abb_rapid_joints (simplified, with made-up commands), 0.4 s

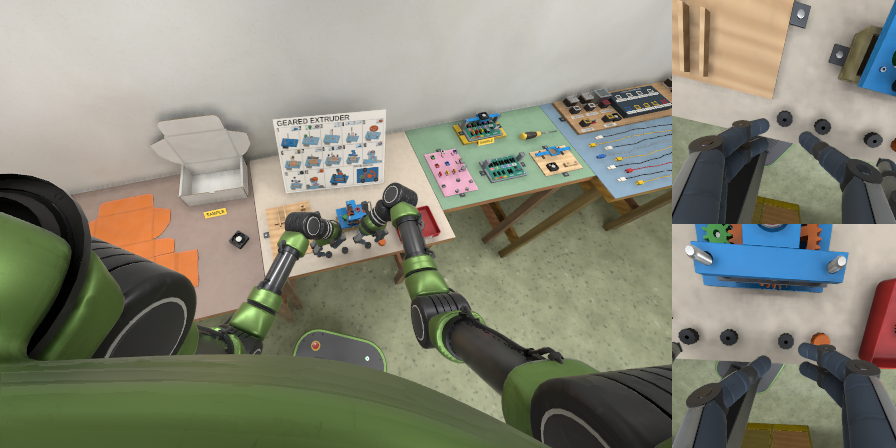R joints -18 17 67 38 -96 73, 498 -12 72, 0 -1 -100, 58 -81 1, 29, tips 0 -23 144, 12 24 146, -12 24 146. L joints -9 -9 98 31 -63 127, 434 118 71, -2 1 -100, 58 -81 -2, 32, tips 0 25 145, 12 -24 147, -12 -24 147. Torso joints 826. Base. Head 13 63. Camera 95 15 962, 44 10 -89, 22 -98 0
T_ROB_R: MoveAbsJ [-18.5,16.7,67.4,37.8,-96.0,72.9], v10, fine, tool0;
T_ROB_R: g_MoveTo 29.2;
T_ROB_R: Set_thumb [0.0,-22.6,144.3];
T_ROB_R: Set_index [11.5,23.7,145.9];
T_ROB_R: Set_middle [-11.5,23.7,145.9];
T_ROB_L: MoveAbsJ [-8.7,-9.2,97.9,30.5,-63.0,126.6], v10, fine, tool0;
T_ROB_L: g_MoveTo 32.0;
T_ROB_L: Set_thumb [0.0,25.0,145.4];
T_ROB_L: Set_index [11.5,-24.2,146.7];
T_ROB_L: Set_middle [-11.5,-24.0,146.9];
Set_torso [826.3];
Set_base [0.0,0.0,0.0];
Set_head [12.8,63.3];

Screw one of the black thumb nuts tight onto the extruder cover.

T_ROB_R: MoveAbsJ [-18.8,17.1,64.3,36.9,-94.0,71.0], v40, fine, tool0;
T_ROB_R: g_MoveTo 32.0;
T_ROB_R: Set_thumb [0.0,-25.6,145.3];
T_ROB_R: Set_index [11.5,23.7,147.0];
T_ROB_R: Set_middle [-11.5,23.7,146.9];
T_ROB_L: MoveAbsJ [-8.9,-9.2,95.6,30.7,-60.4,126.0], v40, fine, tool0;
T_ROB_L: g_MoveTo 32.5;
T_ROB_L: Set_thumb [0.0,25.5,145.4];
T_ROB_L: Set_index [11.5,-24.1,146.2];
T_ROB_L: Set_middle [-11.5,-24.4,147.0];
Set_base [-0.1,0.0,0.0];
